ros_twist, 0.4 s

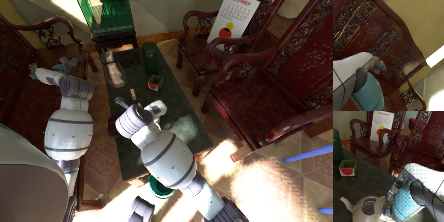R 526 265 181, 15 31 -94, 91 -42 0, 1, tips 21 42 153, 24 73 155, 9 55 79. L 463 737 351, 68 71 -20, 72 -69 0, 119, tips 21 25 145, 30 -141 146, 6 -142 148. Camera 247 33 764, 48 26 -84, 48 -88 0

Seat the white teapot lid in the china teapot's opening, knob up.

right_twist: {linear: {x: 0.047, y: 0.084, z: -0.043}, angular: {x: 0.00, y: 0.00, z: 0.00}}
right_gripper: {position: 0.000}
right_thumb: {thumb_x: 0.000, thumb_y: 0.000, thumb_z: 0.000}
right_index: {index_x: 0.000, index_y: 0.000, index_z: 0.000}
right_middle: {middle_x: 0.000, middle_y: 0.000, middle_z: 0.000}
left_twist: {linear: {x: 0.000, y: 0.000, z: 0.000}, angular: {x: 0.00, y: 0.00, z: 0.00}}
left_gripper: {position: 0.119}
left_thumb: {thumb_x: 0.000, thumb_y: 0.000, thumb_z: 0.000}
left_index: {index_x: 0.000, index_y: 0.000, index_z: 0.000}
left_middle: {middle_x: 0.000, middle_y: 0.000, middle_z: 0.000}
